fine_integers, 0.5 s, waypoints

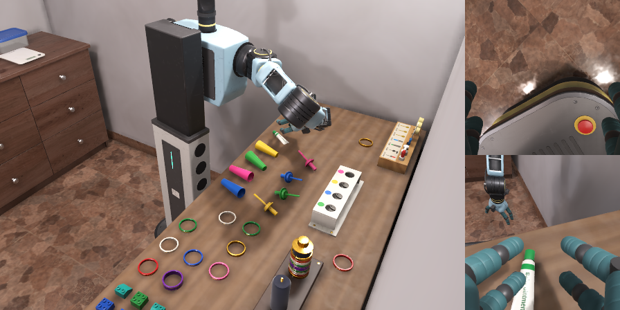R 239 -243 856, 22 82 -54, 98 -18 12, 32, tips 19 -24 131, 19 24 131, -19 24 131, -19 -24 131. L 144 252 429, -8 23 -97, 82 -54 -19, 112, tips 19 66 131, 19 -66 131, -19 -66 131, -19 66 131. Base. Camera -891 -974 1665, 60 54 -59, 67 -74 0
23869,-24322,85598,-17705,-15724,-10889,3177,1857,-2400,13079,1857,2397,13127,-1857,2364,13094,-1857,-2419,13092,14428,25175,42933,-25612,-13662,-575,11170,1857,6610,13105,1857,-6607,13105,-1857,-6606,13105,-1857,6613,13102,0,0,0

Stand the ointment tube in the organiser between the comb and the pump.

22387,-23265,84747,-17686,-14366,-10181,3157,1857,-2382,13075,1857,2392,13133,-1857,2398,13102,-1857,-2456,13116,14437,25192,42905,-25617,-13663,-565,11170,1857,6610,13104,1857,-6609,13104,-1857,-6609,13104,-1857,6613,13102,12,-1,1
